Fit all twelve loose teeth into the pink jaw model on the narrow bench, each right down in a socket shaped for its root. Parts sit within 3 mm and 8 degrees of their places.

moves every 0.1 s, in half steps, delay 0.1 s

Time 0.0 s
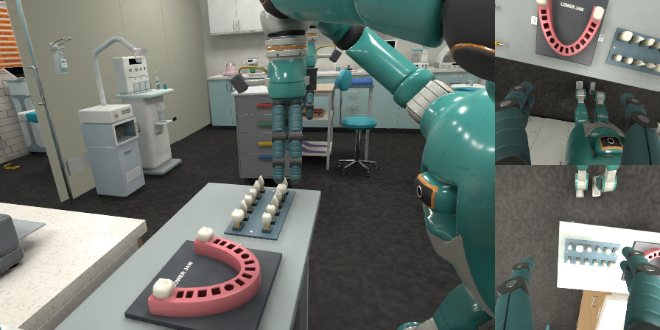C520 R534536441500600500487500401126t500425646i512574647m488574647e576493502 L516541369500600500513500599126t500575645i512426647m488426647e545496301

hold
B503500494
B512498479
B522496462
B527495451
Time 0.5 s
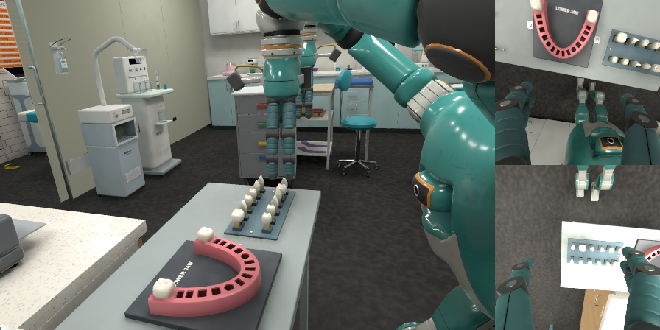C520 R533535448500600500481500402126t500425646i512574647m488574647e578493506 L511540377499600501519500598126t500575645i512426647m488426647e535496307

B527496452
B520497464
B509499483
hold
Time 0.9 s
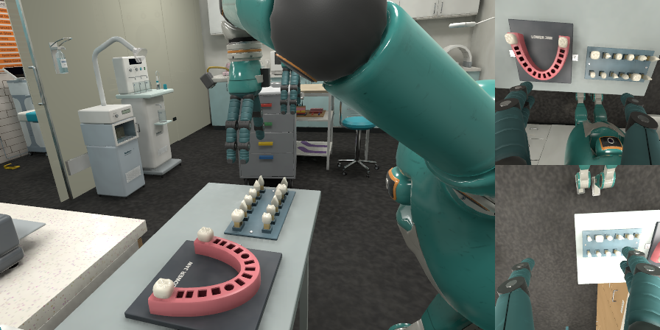C520 R530536461500600500471500404126t500425646i512574647m488574647e582493513 L500541393500600500529500596126t500575645i512426647m488426647e519496320

hold
hold
hold
hold
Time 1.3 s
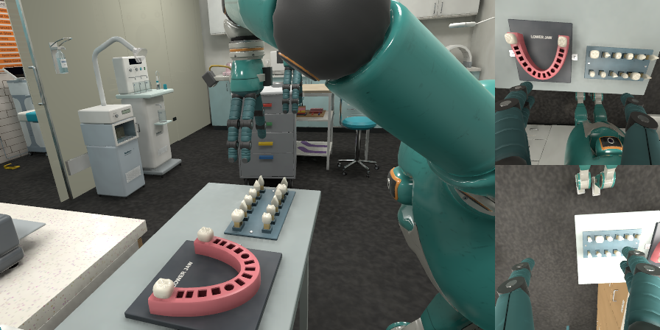C520 R531536460500600500471500404126t500425646i512574647m488574647e582493513 L501541393500600500529500596126t500575645i512426647m488426647e519496321

hold
hold
R514500523 L505504512500492500500t500492500i500508500m500508500
R530500551 L507508523500482500500t500488500i500512500m500512500
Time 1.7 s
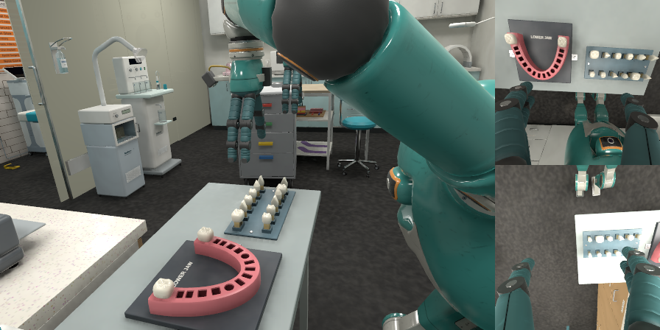C520 R531536461500600500471500404126t500425646i512574647m488574647e582493513 L501541393500600500529500596126t500575645i512426647m488426647e519496321

R543500576 L512510535500474500500t500489500i500511500m500511500
R550500587 L516512543500468500500t500491499i500511499m500511499
R555502593 L517514545500466500500t500493500i500511500m500511500
R555502593 L517514547500464500500t500494500i500511500m500511500
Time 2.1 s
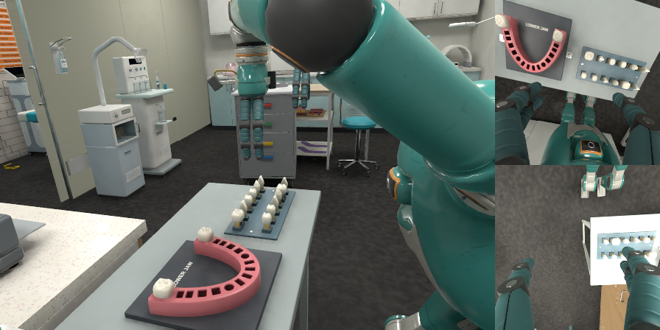C520 R541536478499600500471499404126t500425646i512574647m488574647e594499523 L504543401500600500508500600103t500561646i512441647m488441647e518495326

R552500588 L515514547500464500500t500494500i500512500m500512500
R547500578 L515514547500464500500t500493500i500512500m500512500e503484543
R536500559 L517514545500466500500t500493500i500512500m500512500
R525500541 L517512547500466500500t500492500i500511500m500511500e497498543
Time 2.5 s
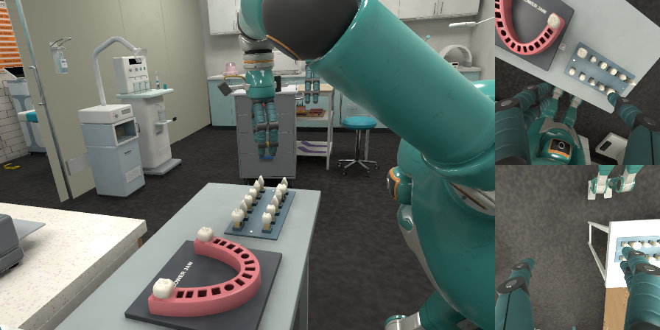C520 R551536496499600499471499404126t500425646i512574647m488574647e609507530 L507546411500600500481500598082t500554646i512455647m488455647e517492335

R512500521 L515514547500464500500t500491500i500505500m500505500e489510541
L513516546500464500500t500491500i500504500m500504500
L515516545502464501500t500491500
R500500500 L518518543502464501500t500502500i500501500m500501500
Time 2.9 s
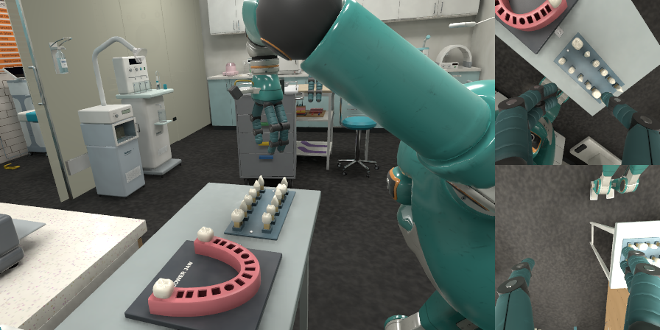C520 R553536500500600500471500404126t500425646i512574647m488574647e614510532 L511550421500600500456500590064t500544646i512462647m488462647e516492345

L515518545500464500500t500494499i500508499m500508499
L513522544500466500500t500497500i500501500m500501500
L514526542500466500500t500493499i500504499m500504499
L515528540500464500500t500497500i500497500m500497500
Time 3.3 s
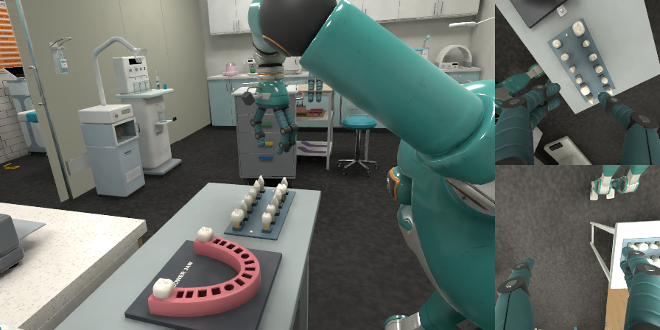C520 R553536500500600500471500404126t500425646i512574647m488574647e613510532 L515555432500600500431500573055t500538645i512466646m488466646e517492357

L513530538502464501500t500499500
L513534533502464501500
L510540528500466500500e509500532
L507544523500464500500
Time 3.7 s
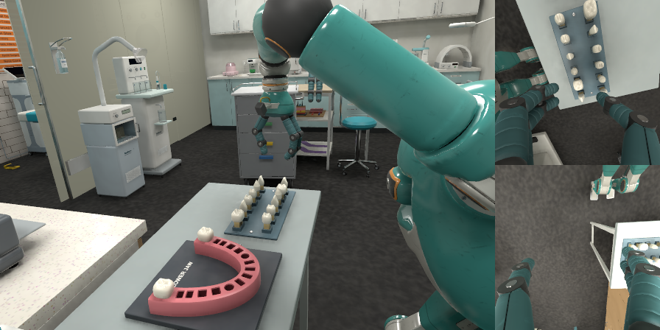C520 R553536500500600500471500404126t500425646i512574647m488574647e613510532 L517561438500600500416500554056t500537645i512464646m488464646e518492363

L505546516500464500500
L503548509500468500500
L503542505500478500500
L500532500500488500500
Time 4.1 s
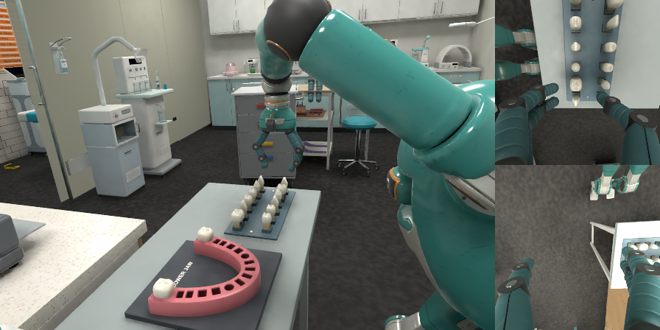C520 R553536500500600500471500404126t500425646i512574647m488574647e613510532 L518571442500600500405500532056t500537645i512464646m488464646e519494369

L500518500
hold
hold
hold
L503518503t500495500i500505500m500505500
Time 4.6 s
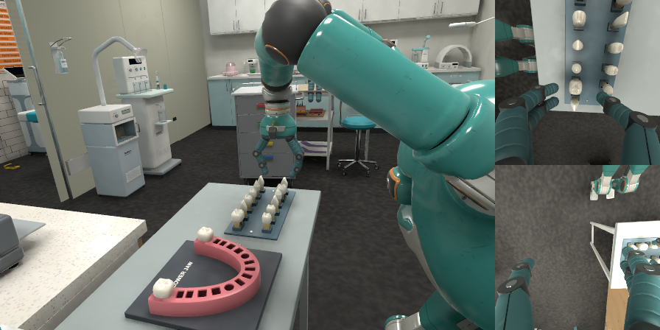C520 R553536500500600500471500404126t500425646i512574647m488574647e613510532 L518575442500600500404500529056t500537645i512464646m488464646e519495370

L508536509
L508546509500502500500t500495500
L505546506t500495500i500505500m500505500
L503540503t500495500i500505500m500505500
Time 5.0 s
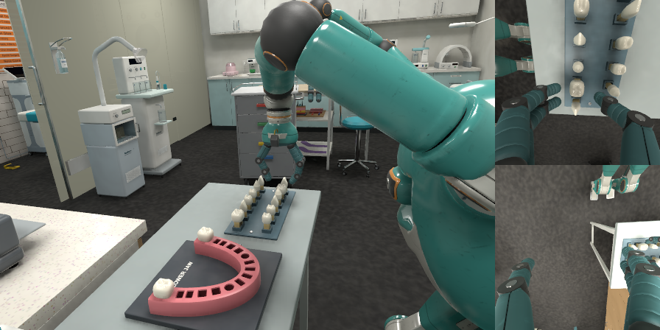C520 R553536500500600500471500404126t500425646i512574647m488574647e613510532 L519582443500600500405500530047t500533645i512468646m488468646e517499373

L501528503t500495500
L500514500t500495500i500504500m500504500
Lt500495500i500504500m500504500
Lt500495500i500504500m500504500
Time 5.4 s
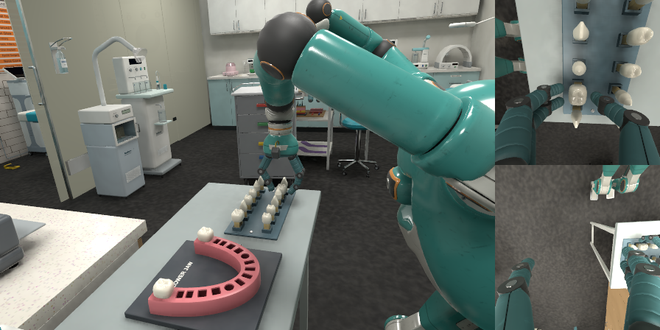C520 R553536500500600500471500404126t500425646i512574647m488574647e613510532 L520587443500600500405500530036t500527645i512473646m488473646e517500374

Lt500495500i500504500m500504500
Lt500495500i500504500m500504500
Lt500495500i500504500m500504500
Lt500495500i500504500m500504500
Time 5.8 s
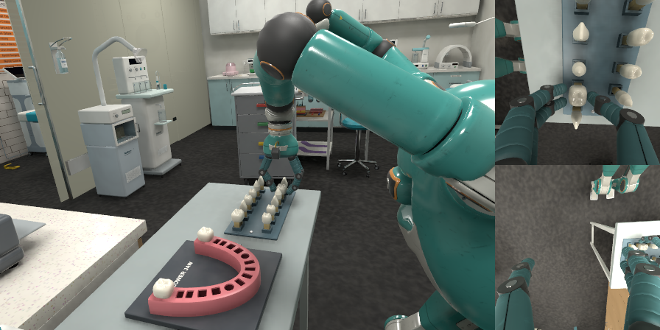C520 R553536500500600500471500404126t500425646i512574647m488574647e613510532 L520587443500600500405500530026t500521645i512478646m488478646e517500374

Lt500495500i500504500m500504500
Lt500501500i500499500m500504500
L500496500t500497499i500501500m500501500
L500480500t500494498i500504499m500503499
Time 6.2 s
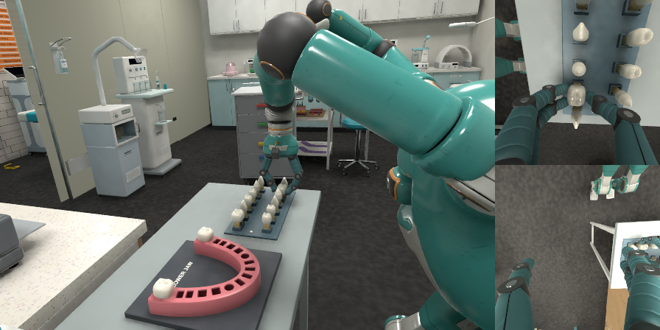C520 R553536500500600500471500404126t500425646i512574647m488574647e613510532 L520587443500600500405500530023t500520646i512479647m488481647e517500374

L500456500503502499500t500492498
L499432497503508499500t500493498i500505499m500504499
L493420487500518500500
L480438458500526500500e501474450
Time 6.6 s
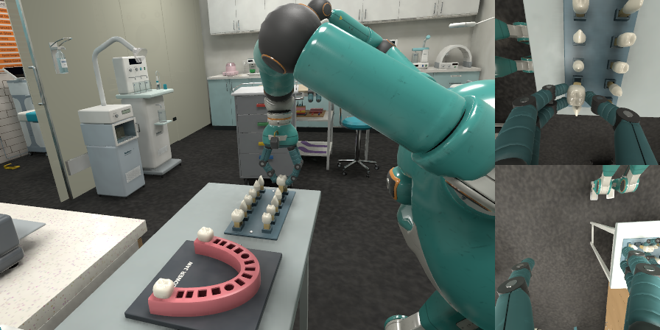C520 R553536500500600500471500404126t500425646i512574647m488574647e613510532 L519576443500600501406500534021t500518646i512479647m488480647e518496369

L464468428500532500500
L455488408500536500500
L453498403498536499500
L453500403498536499500
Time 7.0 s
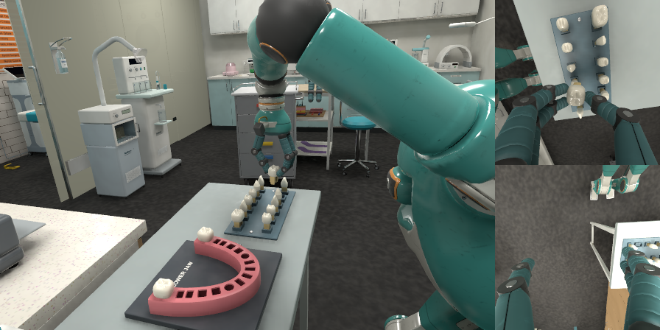C520 R553536500500600500471500404126t500425646i512574647m488574647e614510532 L513569430500600501415499553021t500518646i512479647m488480647e515494356

L454500406500536500500
L454500406500536500500
L453498403500534500500e505516411
L453498403500534500500e512516416
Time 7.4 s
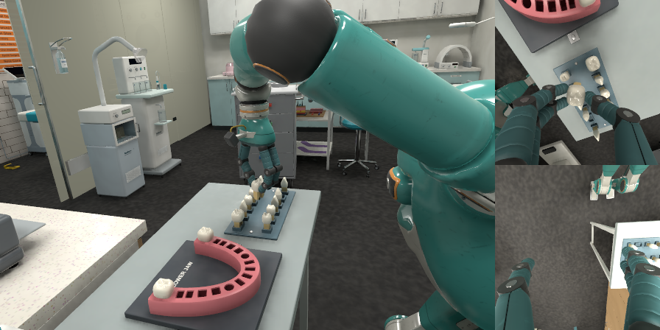C520 R553536500500600500471500404126t500425646i512574647m488574647e614510532 L503569409500600501433499574021t500518646i512479647m488480647e513499335

L454498406499536502500e514520421
L454500406497536501500e515524425
L454498406498536499500e518524428
L454500406498536499500e521524433
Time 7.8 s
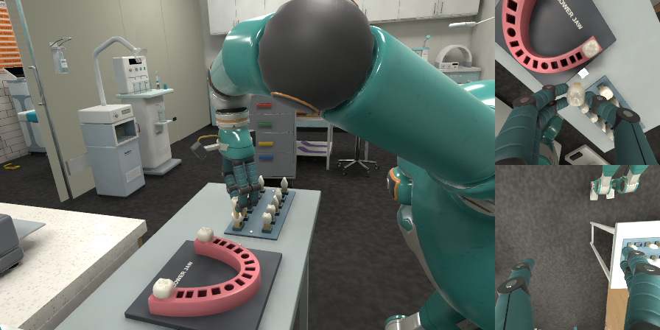C520 R553536500500600500471500404126t500425646i512574647m488574647e613510532 L492569388500600501454499589021t500518646i512479647m488480647e516503316

L452500405500536500500e524524438
L452500405500536500500e524524443
L454500406500536500500e524522451
L457498411500534500500
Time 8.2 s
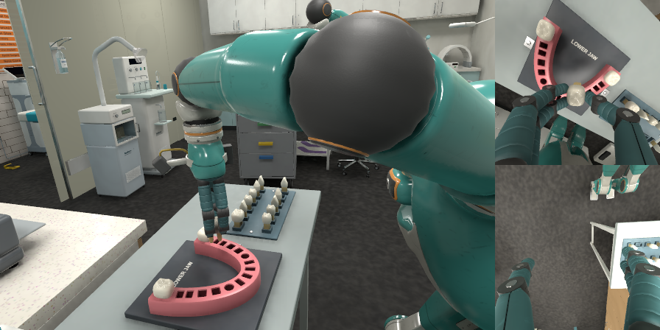C520 R553536500500600500471500404126t500425646i512574647m488574647e613510532 L482569367501600501479499598021t500518646i512479647m488480647e521509303

L461502419498532499500
L470512440499524502500
L482522463499516502500
L492518485
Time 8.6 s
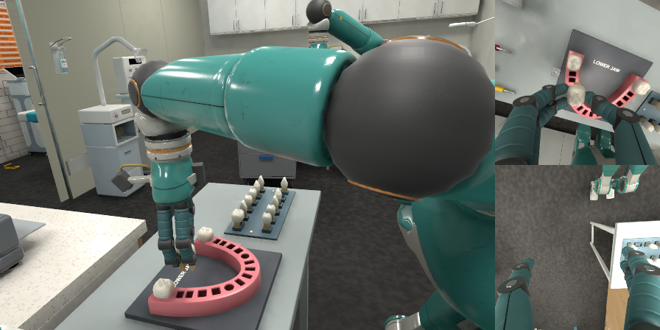C520 R553536500500600500471500404126t500425646i512574647m488574647e613510532 L473571349501600501503499600021t500518646i512479647m488480647e525513294

hold
hold
hold
L501508504494498500500
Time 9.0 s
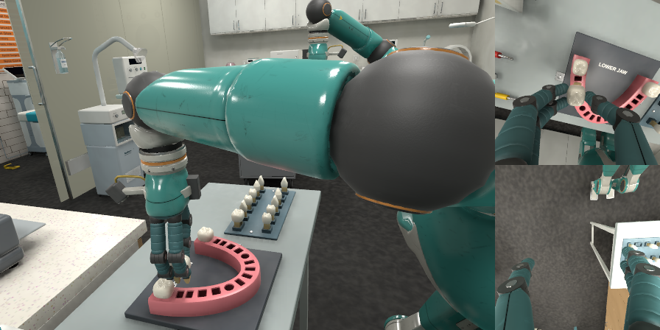C520 R553536500500600500471500404126t500425646i512574647m488574647e613510532 L473572348500600500505500600021t500518646i512479647m488480647e525514294

L500518508490496499500
L500524506492496500500
L499524502
L500524500
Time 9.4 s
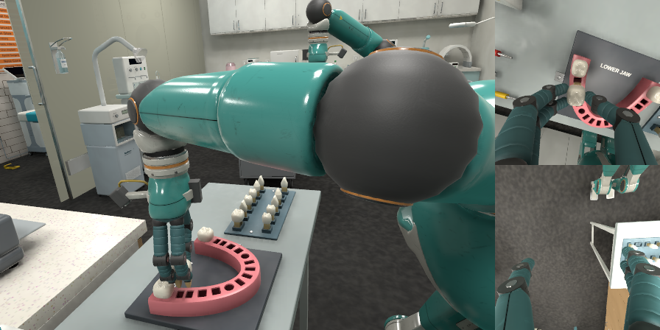C520 R553536500500600500471500404126t500425646i512574647m488574647e613510532 L473575349501600495503505600021t500518646i512479647m488480647e523514297

L500522500
L500520500
L500520500
L500522500
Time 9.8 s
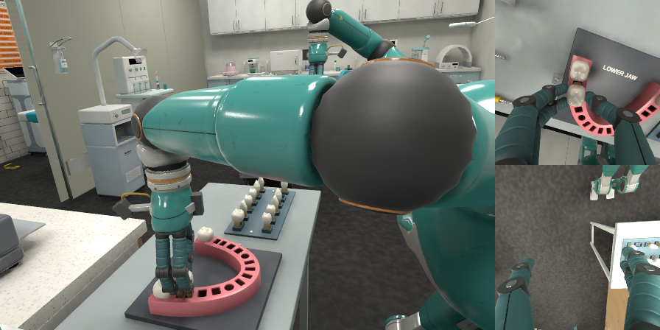C520 R553536500500600500471500404126t500425646i512574647m488574647e613510532 L472581349501600495503505600021t500518646i512479647m488480647e522515296

L500520500
L500512500
Lt500495498m500505498
L500502500
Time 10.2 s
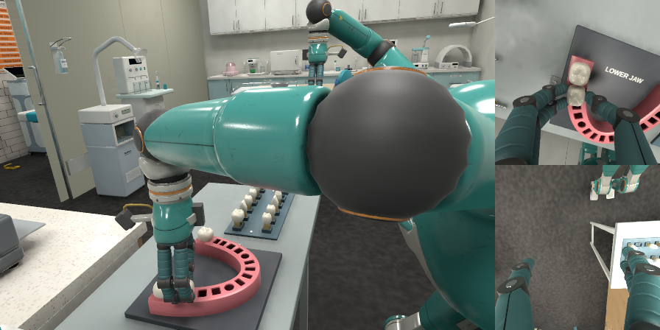C520 R553536500500600500471500404126t500425646i512574647m488574647e613510532 L472584349501600495503505600021t500518646i512479647m488480647e522516297

Le502494501
hold
hold
L500500500t500496499i500504499m500503499
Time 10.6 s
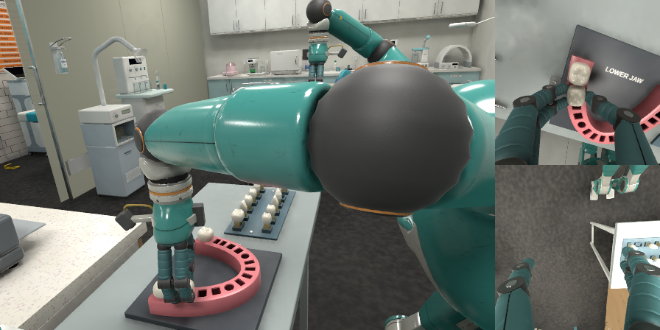C520 R553536500500600500471500404126t500425646i512574647m488574647e613510532 L472584349500600495503505600021t500518646i512479647m488481646e522515297

L500498500t500499500i500501500m500501500
Lt500501500i500499500m500499500
Lt500502500i500498500m500498500
Lt500503500i500496500m500497500
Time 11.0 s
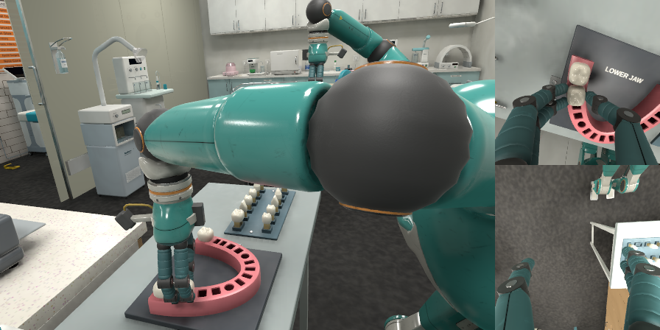C520 R553536500500600500471500404126t500425646i512574647m488574647e613510532 L472584349501600495503505600024t500520646i512478647m488479646e522515297

Lt500504500i500495500m500496500
Lt500511500i500491500m500491500
L500482500i500494500m500493500
L501454503
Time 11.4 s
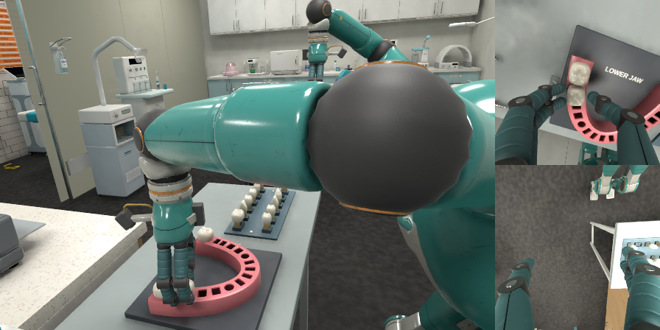C520 R553536500500600500471500404126t500425646i512574647m488574647e613510532 L473584349501600495503505600036t500526646i512472647m488474647e522515297

L505446516500490500500
L510460535501476498500m500499500
L514478550502468501500
L516492557502466501500
